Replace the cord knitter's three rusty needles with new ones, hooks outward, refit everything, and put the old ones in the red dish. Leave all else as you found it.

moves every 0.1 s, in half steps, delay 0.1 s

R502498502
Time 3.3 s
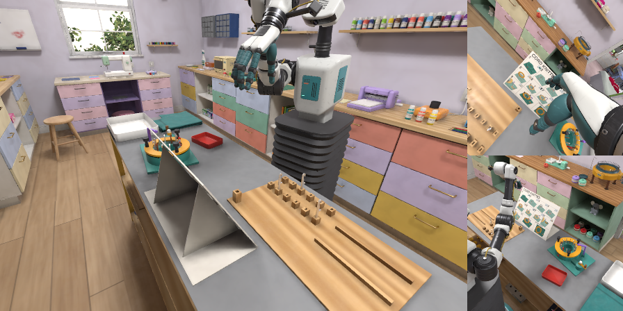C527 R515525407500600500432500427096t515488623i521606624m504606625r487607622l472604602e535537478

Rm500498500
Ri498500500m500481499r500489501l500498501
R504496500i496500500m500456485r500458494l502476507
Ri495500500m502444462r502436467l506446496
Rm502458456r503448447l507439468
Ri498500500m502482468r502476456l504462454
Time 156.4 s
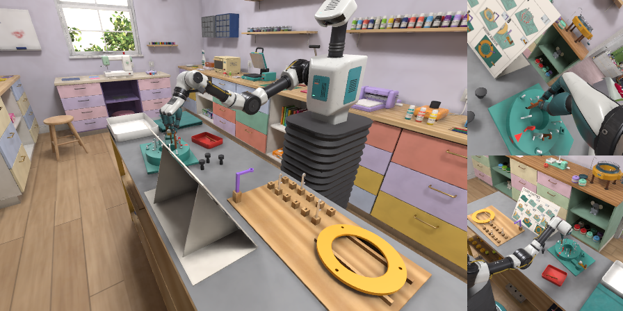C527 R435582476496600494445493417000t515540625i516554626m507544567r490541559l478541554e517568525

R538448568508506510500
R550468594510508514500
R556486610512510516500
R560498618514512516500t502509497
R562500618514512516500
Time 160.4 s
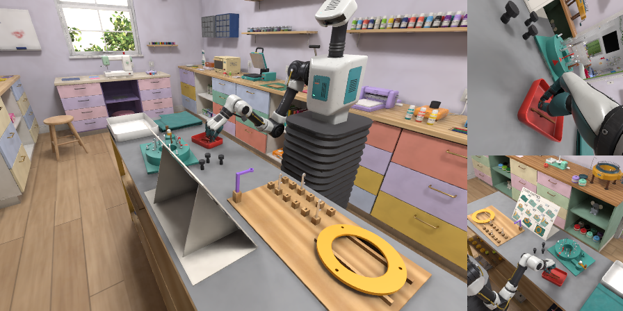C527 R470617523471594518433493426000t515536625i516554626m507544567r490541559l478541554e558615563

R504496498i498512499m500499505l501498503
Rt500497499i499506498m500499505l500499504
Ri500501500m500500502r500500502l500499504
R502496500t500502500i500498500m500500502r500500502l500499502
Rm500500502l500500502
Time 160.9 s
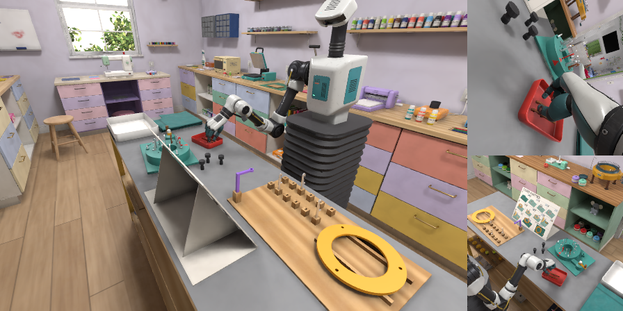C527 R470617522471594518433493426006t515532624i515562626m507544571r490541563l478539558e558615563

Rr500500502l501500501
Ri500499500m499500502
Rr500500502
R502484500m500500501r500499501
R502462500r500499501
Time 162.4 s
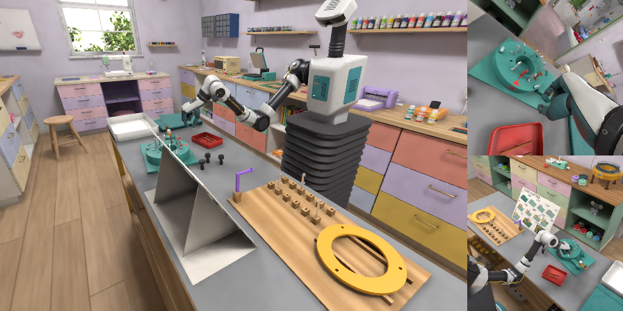C527 R441593507491599510403494475004t515533624i515561625m507543574r490540566l479539559e529591533

R414494456482550500500
R432496466486538502500
R456496476490526504500
R478498486494516504500
hold
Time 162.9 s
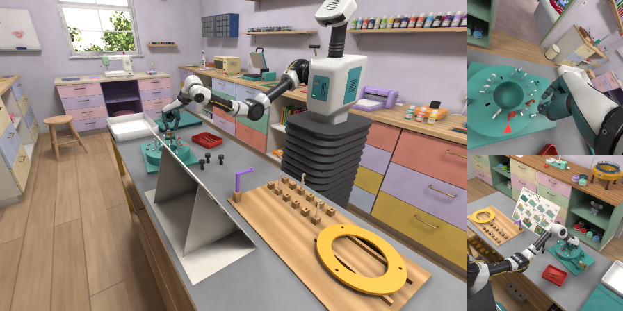C527 R425592499494600501400494507004t515533624i515561625m507543574r490540566l479539559e521576524

hold
hold
hold
R502512490500496500500
R502526482500494500500
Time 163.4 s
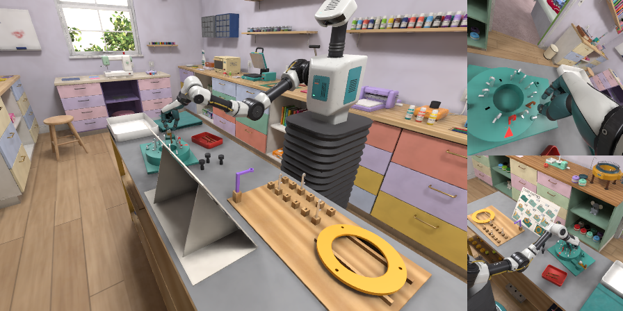C527 R424593498493600501400493506004t515533624i515561625m507543574r490540566l479539559e522576524

R502534484
R502526492
R502514498
hold
hold
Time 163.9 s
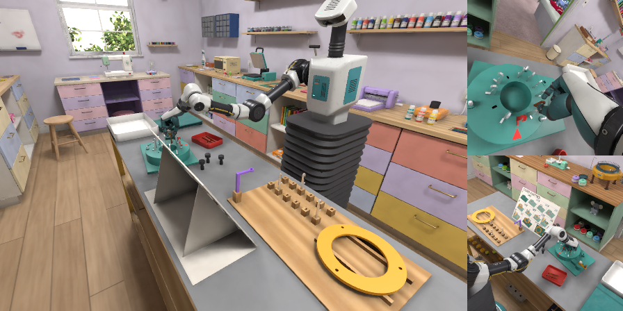C527 R424600496493600501400493505004t515533624i515561625m507543574r490540566l479539559e523578524

Rt500505500i501495500
hold
Rt500505500i501495500
Rt500505500i500495500
Rt500505500i500495500
R504496500t500502500i500496500
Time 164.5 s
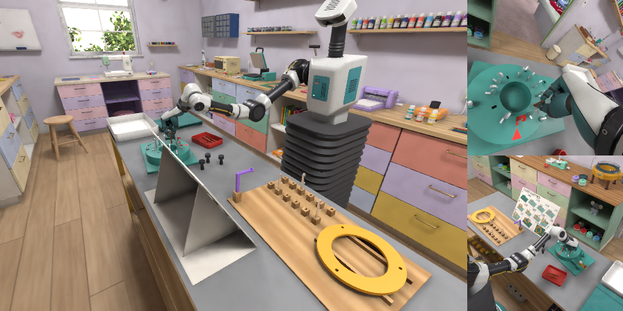C527 R424600496493600501400493505000t515539625i516555626m507543574r490540566l479539559e523578524

Rt500504498i501495498m500500499r500500499
Rt500506497i501494497m500500497r500500497l500500497
R502498500t500509497i501493497
Rt501509498i501492498m500500497r500500497
Rm500500497r500500497l500500498
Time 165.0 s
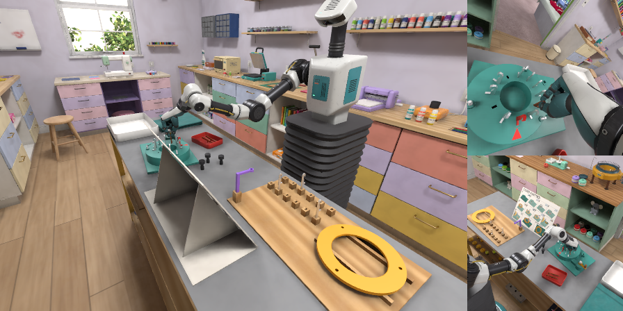C527 R424600496493600501400493505000t515540624i516554626m507543571r490540563l479539557e523578524

Rm500500497l500501498
hold
R504494500m500500497r500501498l500501498
R504482500
R502468500
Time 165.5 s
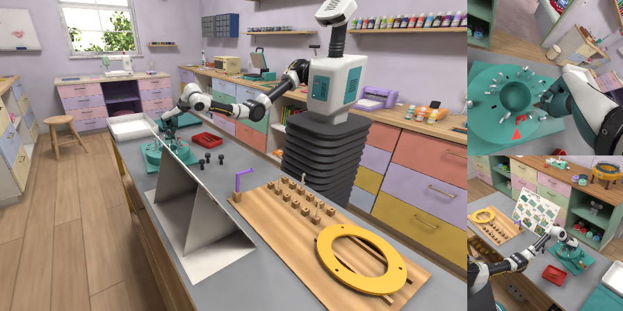C527 R424599496493600501400493505000t515539625i516554626m507544567r490541559l478541554e523578524

R502454500
R504450500
R504454500
R502462498
R504478500
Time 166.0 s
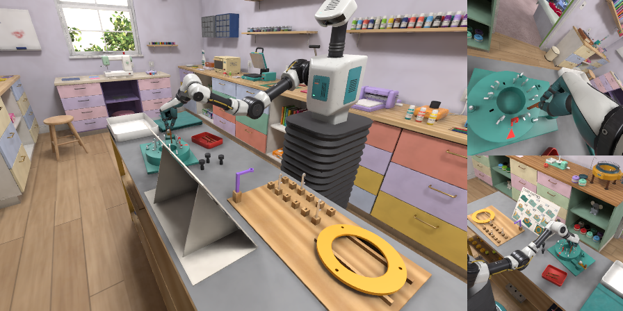C527 R424588496493600501400493505000t515539625i516554626m507543566r491541559l478541553e521573523

R504490500
hold
hold
R504470500500498500500
R510446506502492500500
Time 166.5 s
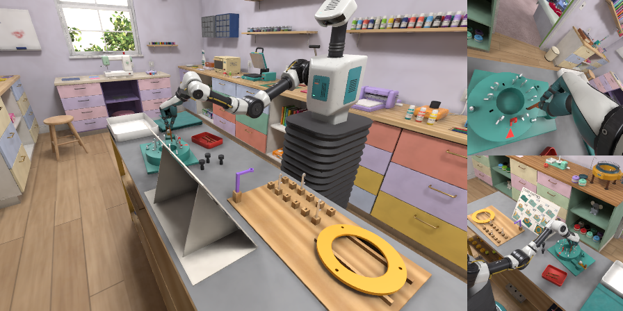C527 R424584496493600501400493504000t515540625i516554626m507543566r490541559l478541553e520572522

R532438528508478502500
R558450550516460502500
R574468564522448502500
R580486568524442504500
R586498574524438506500
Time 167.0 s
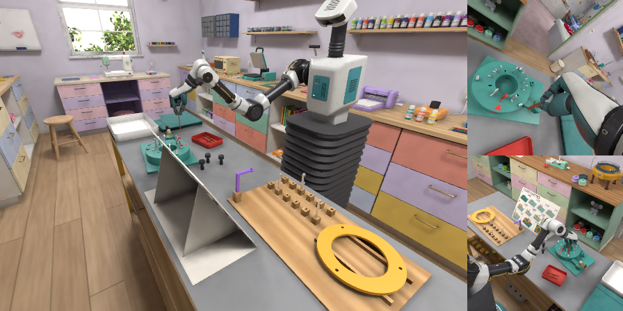C527 R440576511486598513408492462000t515540625i516554626m507543566r491541559l478541553e522582531

R590500578524436510500
R584510572522442512500
R568530558516452510500
R548548538510466506500
R526560518504482502500
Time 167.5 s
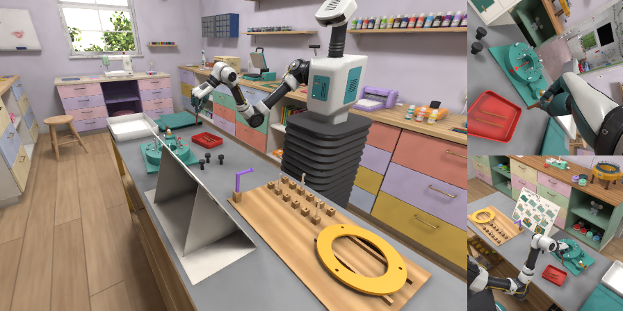C527 R456581526471594518431493428000t515540625i516554626m507543566r491541559l478541553e529598560

R510562504
R504554500
R504538500
R504516500
hold
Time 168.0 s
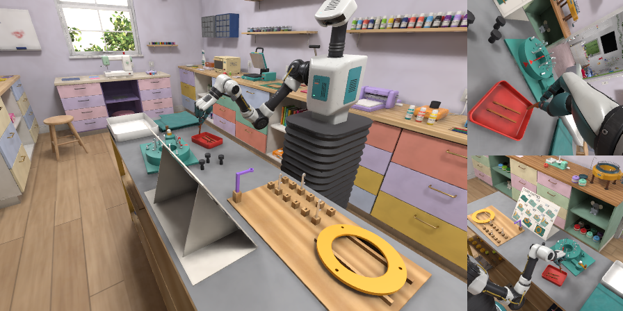C527 R457594527470594518433493426000t515540625i516554626m507543566r491541559l478541553e536603566

hold
R504516498
R506534496
R506544498
R506540498
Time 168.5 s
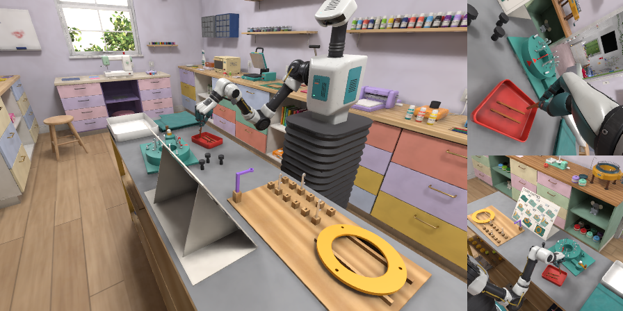C527 R457601527471594518433493426000t515540625i516554626m507543566r491541559l478541553e539605567

R512532490
R520522482
R524516478
R524518480
R522522480
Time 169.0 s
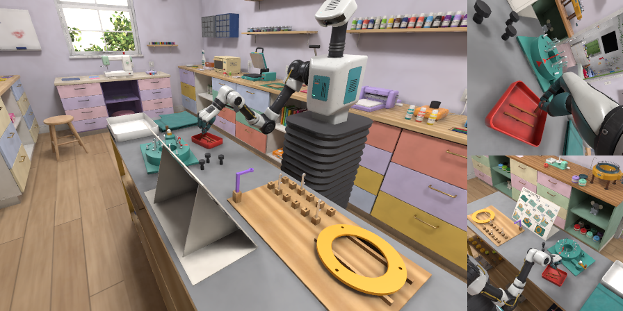C527 R462608522471594518433493426000t515540625i516554626m507543566r491541559l478541553e547610562

R520522482
R520524484
R518526486
R514526488
R512524490
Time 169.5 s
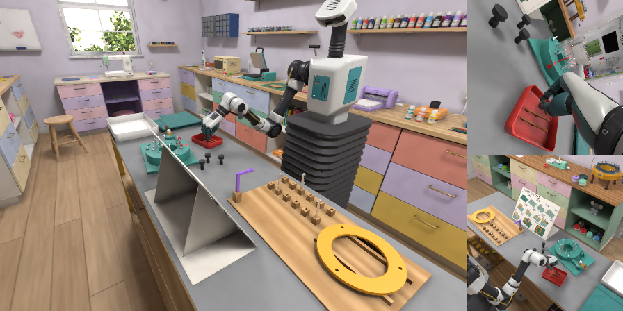C527 R466616518471594518433493426000t515540625i516554626m507543566r491541559l478541553e554613557

R508514494
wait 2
Rt501506498i501493498r500501500
Rt500502499i500498499r500501500
Rt500499500i500501500r500499500
Rt500497500i500503500r500499500
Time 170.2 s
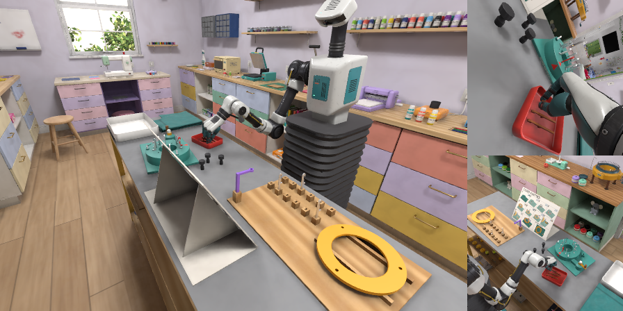C527 R466617518471594518433493426000t515539625i516555626m507543566r491541559l478541553e556614556

Rt500495500i499505500
Rt500492500i499508499m500500502r500500502l500499502
Rt500495499i499505499m500498504r500500504l500499504
Rt501498500m500498504
Rm500499503r499500503l501499504
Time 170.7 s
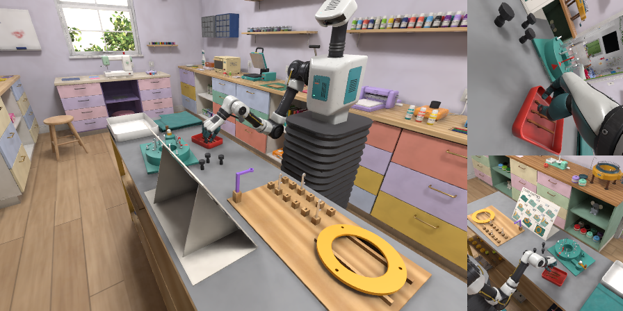C527 R466617518471594518433493426005t515532625i515561625m507542571r490540563l478539558e556614557

Rt500501500m500500502
Rt500501500i500499500r500500502
Ri500499500m500501502r500500502
hold
R504494498
R504474498m499501501
R502448500m499501501
R502422500
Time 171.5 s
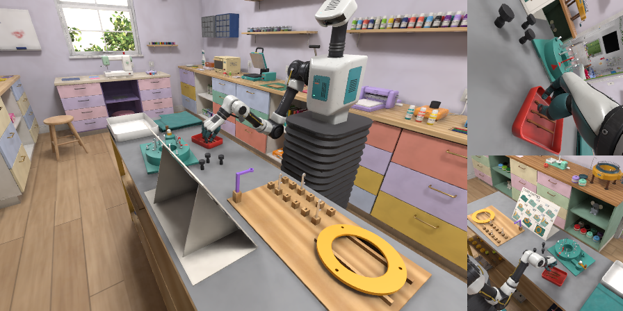C527 R467614518471594518433493426004t515533625i515561625m506543573r490540566l479539559e554613555

R502412498
R502420498
R502440500
R504468500
R502488500502500500500
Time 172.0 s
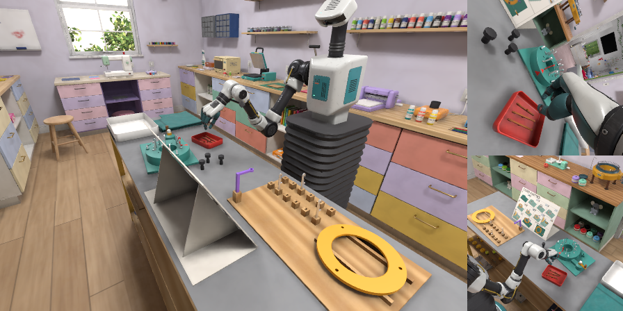C527 R466596518470594518433493426004t515533625i515561625m506544574r490540566l479539559e545608550

R502496500
hold
hold
B499503499
B498507498
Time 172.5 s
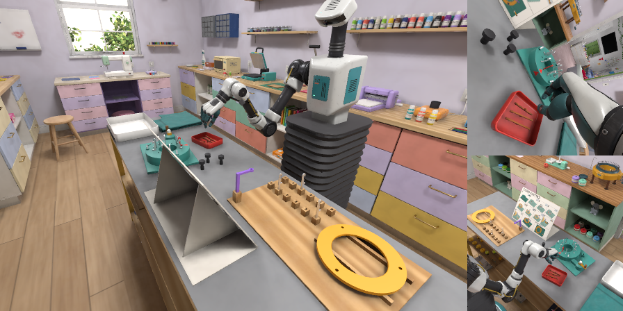C527 R466596518471594519433494426004t515533625i515561625m506544574r490540566l479539559e545608550

B498513497
B497518497
B495523496
B494528495
R504496500 B493533493
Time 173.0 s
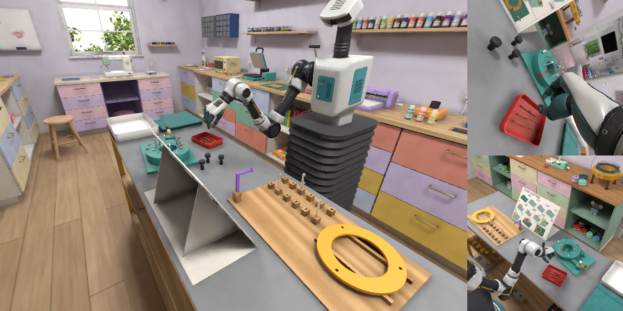C527 R473596513471594519432494427004t515533625i515561625m506544574r490540566l479539559e553608543

B493538492
B492542492
B491546491
B490550490
B489554489
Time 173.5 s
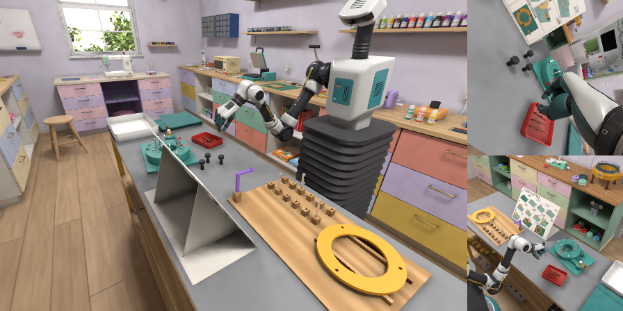C527 R490596500472594520429494429004t515533625i515561625m506544574r490540566l479539559e570608528

B488557489
B488560489
B488563488
B488564487
B487566487
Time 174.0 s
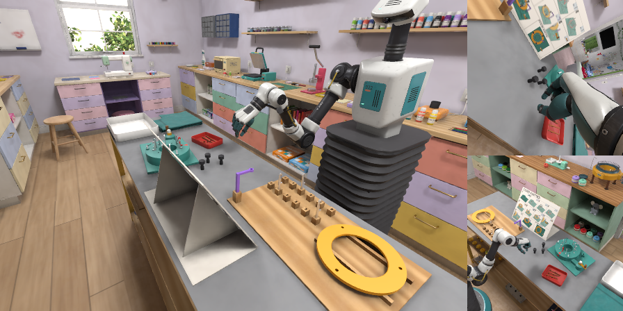C527 R510596484472594521427494432004t515533625i515561625m506544574r490540566l479539559e593608507

B487567487
B487568487
B487569487
B486568487
B486568486
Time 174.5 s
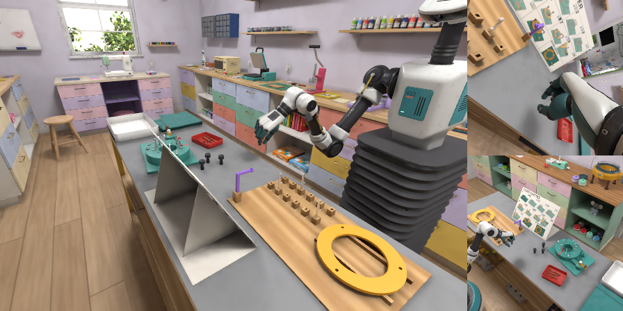C527 R533596463473594522424494436004t515533625i515561625m506544574r490540566l479539559e617608482

B487568486
B488566487
B487565488
B487563488
B488561488
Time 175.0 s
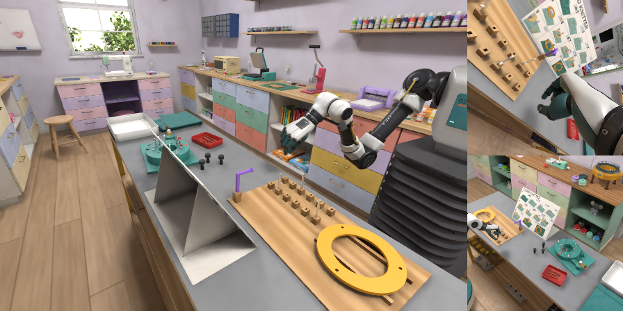C527 R555596441475594524421494440004t515533625i515561625m506544574r490540566l479539559e640608456

B489558488
B489555489
B490551490
B491546491
B491543492
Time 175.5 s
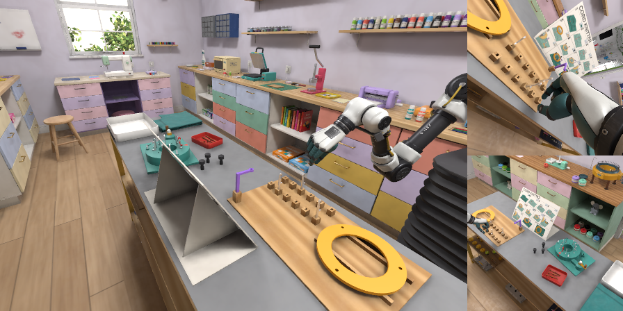C527 R573596422475594525418494443004t515533625i515561625m506544574r490540566l479539559e658608435

B492539492
B493533493
B494530494
B495524496
B496519497
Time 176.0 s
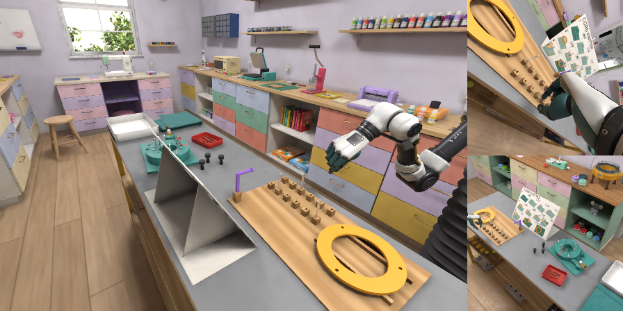C527 R584596410476594525417494445004t515533625i515561625m506544574r490540566l479539559e668608421

B497514497
B499509498
hold
hold
hold
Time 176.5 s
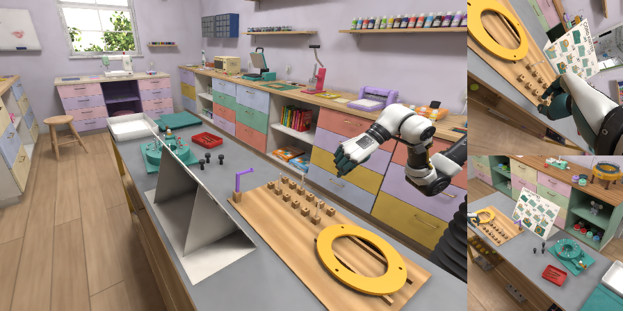C527 R587596406476594526416494446004t515533625i515561625m506544574r490540566l479539559e670608418

hold
hold
hold
hold
hold
